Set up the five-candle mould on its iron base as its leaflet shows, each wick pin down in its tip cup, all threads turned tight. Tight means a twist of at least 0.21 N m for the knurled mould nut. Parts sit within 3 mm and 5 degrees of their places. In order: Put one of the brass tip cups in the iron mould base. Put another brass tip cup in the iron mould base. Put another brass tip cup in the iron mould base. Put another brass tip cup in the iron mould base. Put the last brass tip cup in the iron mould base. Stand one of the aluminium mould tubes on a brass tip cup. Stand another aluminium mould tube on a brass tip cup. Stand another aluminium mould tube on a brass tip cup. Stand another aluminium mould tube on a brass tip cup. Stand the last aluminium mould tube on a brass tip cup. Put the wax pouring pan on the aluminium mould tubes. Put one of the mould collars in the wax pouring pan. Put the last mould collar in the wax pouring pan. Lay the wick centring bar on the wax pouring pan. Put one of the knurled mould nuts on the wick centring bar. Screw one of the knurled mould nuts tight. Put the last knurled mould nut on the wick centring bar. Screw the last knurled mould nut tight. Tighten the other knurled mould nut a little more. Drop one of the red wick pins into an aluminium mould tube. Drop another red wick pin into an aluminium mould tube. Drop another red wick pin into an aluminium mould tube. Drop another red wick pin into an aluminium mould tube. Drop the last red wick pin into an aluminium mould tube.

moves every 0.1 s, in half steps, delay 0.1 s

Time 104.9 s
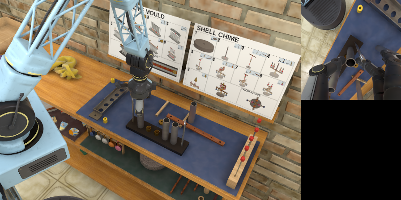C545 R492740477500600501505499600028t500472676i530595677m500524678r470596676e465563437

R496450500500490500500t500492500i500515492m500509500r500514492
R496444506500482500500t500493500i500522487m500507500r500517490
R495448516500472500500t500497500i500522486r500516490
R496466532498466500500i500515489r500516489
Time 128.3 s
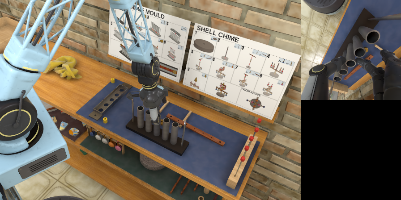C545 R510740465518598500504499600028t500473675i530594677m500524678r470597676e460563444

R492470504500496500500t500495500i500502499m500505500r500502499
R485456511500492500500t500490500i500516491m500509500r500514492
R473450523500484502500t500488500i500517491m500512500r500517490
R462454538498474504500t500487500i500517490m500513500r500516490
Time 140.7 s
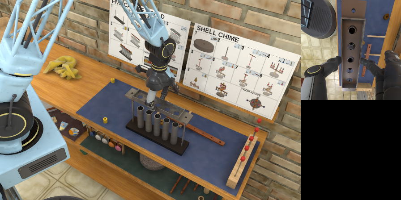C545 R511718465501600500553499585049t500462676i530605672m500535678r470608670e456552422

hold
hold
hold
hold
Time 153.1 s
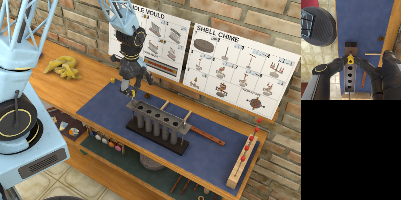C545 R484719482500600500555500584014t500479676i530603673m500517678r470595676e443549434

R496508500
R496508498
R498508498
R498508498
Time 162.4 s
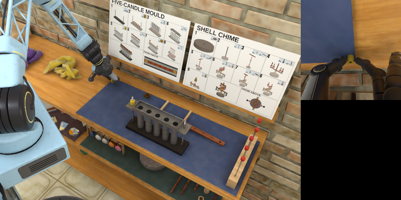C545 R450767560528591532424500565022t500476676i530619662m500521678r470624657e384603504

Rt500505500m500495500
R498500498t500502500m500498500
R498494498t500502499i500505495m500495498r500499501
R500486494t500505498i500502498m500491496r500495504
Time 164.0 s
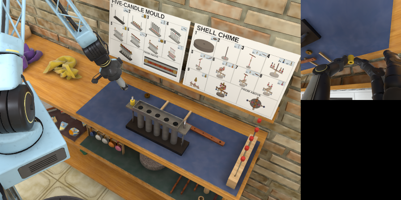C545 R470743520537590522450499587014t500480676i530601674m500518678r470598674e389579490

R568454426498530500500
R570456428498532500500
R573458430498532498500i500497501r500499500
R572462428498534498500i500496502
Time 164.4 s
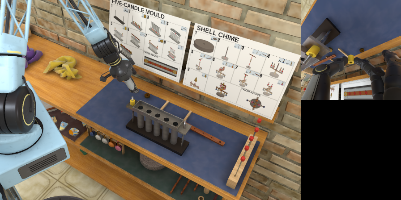C545 R486733505540591513470500596014t500480676i530598675m500518678r470595676e401569480

R570466426498534500500
R572470424498536500500
R572472420500536500500
R568474420500536500500
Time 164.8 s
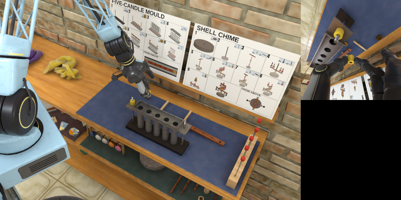C545 R501726490542591502495500600014t500480676i530595677m500518678r470594676e414562471

R568474418500534500500
R570478418498534500500
R568478416498536498500e578500464
R568478416500536498500e576502464
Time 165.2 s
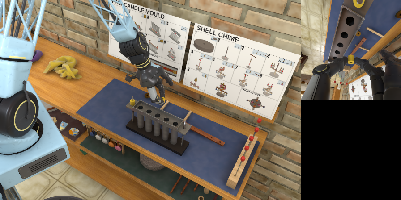C545 R516721473541591491520500598014t500480676i530595677m500518678r470594676e426559463

R568478416500534500500e572504466
R568480416500534500500e571510470
R562486425500532500500
R551494435500528498500
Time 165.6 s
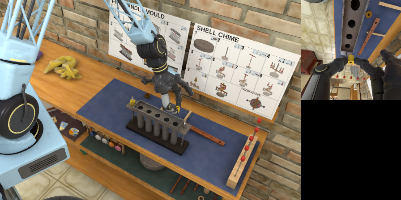C545 R531717456537591482544500590014t500480676i530595677m500518678r470594676e438557454

R534504456500518498500
R519512475498510498500
R507510490498504500500
R500508496
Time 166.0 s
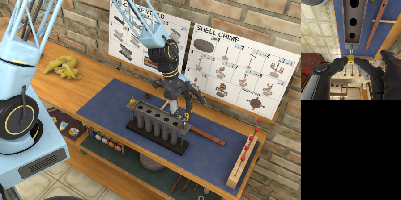C545 R537717448535591478554500584014t500480676i530595677m500518678r470594676e445559452

hold
hold
R498500500
hold
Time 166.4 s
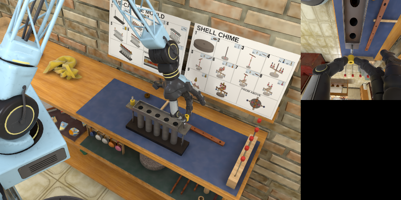C545 R538718448535591477554501584014t500480676i530595677m500518678r470594676e446560452

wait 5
R498500500
hold
hold
R496500500
hold
hold
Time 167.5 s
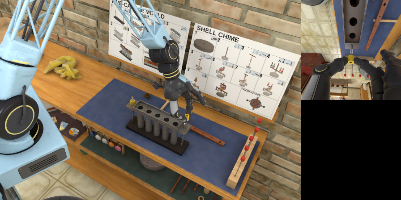C545 R538718448535591477554501584014t500480676i530595677m500518678r470594676e446559452

R498502498502500498500
R496502500
R496504502502500496500
R496506502502500496500
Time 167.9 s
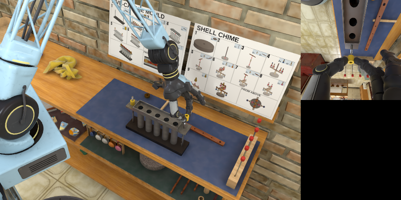C545 R538718448536591478554500584014t500480676i530595677m500518678r470594676e445559453

R496508502502500496500
R496506500
R496508498
R498508498
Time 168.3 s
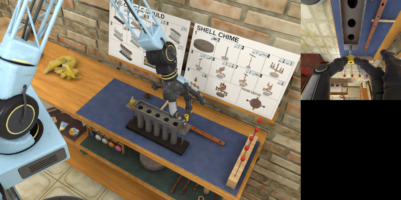C545 R537719449538590479554497584014t500480676i530595677m500518678r470594676e444560455

R498510498
R498508500
R498510500
R498510500
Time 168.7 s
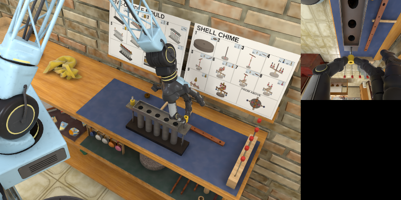C545 R537721449538590479554497584014t500480676i530595677m500518678r470594676e445562456

R498512498
R498512498
R498512498
R498512498
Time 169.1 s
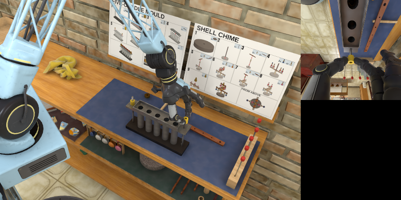C545 R537723449538590479554497584014t500480676i530595677m500518678r470594676e446563458

R496512500
R496512500
R498512500
R498512498
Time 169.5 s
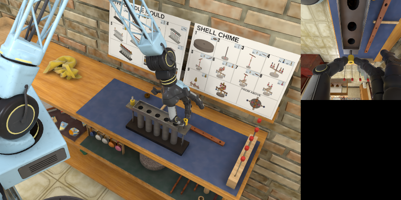C545 R537726449538590479554497584014t500480676i530595677m500518678r470594676e447565460

R498512498
R498512498
R498512500
R498512500
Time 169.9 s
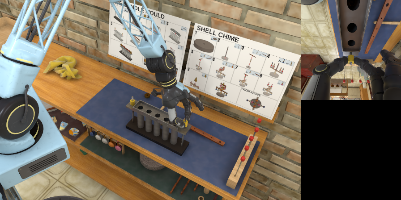C545 R537728449538590479554497584014t500480676i530595677m500518678r470594676e448567461

R498512500
R498512498
R498512498
R496512498
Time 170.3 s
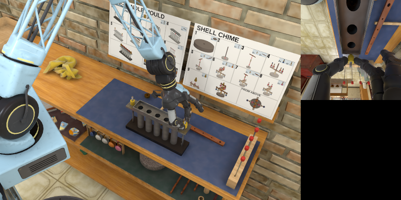C545 R537730449538590479554497584014t500480676i530595677m500517678r470594676e449569463

R496510500
R498506500
hold
hold
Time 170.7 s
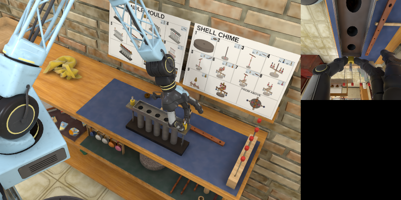C545 R537732449538590479554497584014t500480676i530595677m500517678r470594676e449570464

R498502498m500489497
Rt500497502i500505497m500500501r500505498
Rt500470508i500515492m500522505r500515492
Rt500447507i500521487m500552505r500520488
Rt500437501i500521486m500563501r500521486
Rt500450495i500516489m500545497r500516489
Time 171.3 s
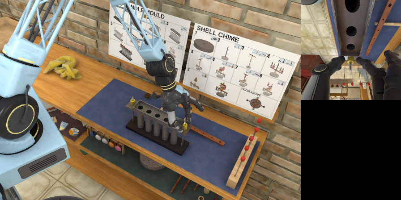C545 R537732449538590479554497584053t500460683i530607670m500536683r470606670e449570464

Rt500469492i500510492m500530493r500510492
Rt500484494i500506495r500507495
Rt500492496
R498500500t500498498m500500499
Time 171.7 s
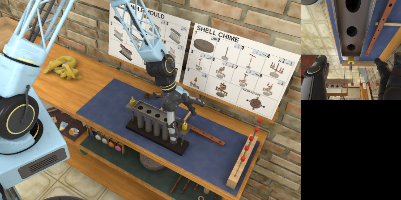C545 R537732449538590479554497584152t500411678i530622659m500587679r470622659e449570464

R498496500t500503499i500501499m500495500
R498488500t500507499m500491500
R498478498t500509500m500490500
R498468496t500510500m500489500
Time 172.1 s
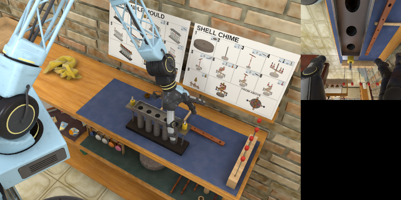C545 R537731449538590479554497584147t500413676i530624657m500584679r470625657e449569464

R504468494502500502500t500509500m500489500
R513476487t500508500m500489500
R527494477504498506500t500506499m500489499
R539512474504496508500t500506500m500489500e577514448
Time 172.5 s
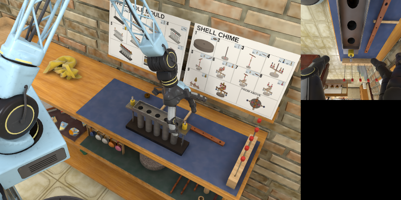C545 R539725448537591479554497584123t500424676i530624657m500570678r470625657e449564457

R551528473507498512500t500507500m500489500e592528449
R555540479509498514500t500508500m500489500e600540453
R556544491511496513500t500509500m500488500
R554546501511496511500t500509499m500488498
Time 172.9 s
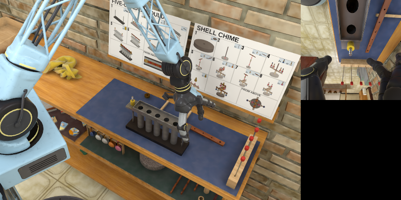C545 R548730444531594483553498585103t500431676i530624657m500557678r470625657e463567447

R551550511509498512500t500509499m500488493
R547552522509498512500t500509499m500488488
R542554530509498512500t500510500m500489485
R538554532511498511500t500510500m500490488
